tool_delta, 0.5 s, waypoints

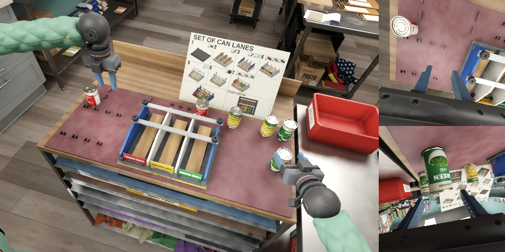R 386 646 449, -2 35 94, -100 0 -2, 75. L -258 560 676, 0 100 0, 97 0 -24, 40. Camera 756, 5 75 66, 100 -7 0

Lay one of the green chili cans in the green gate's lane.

R550500537500499501500 L501500500
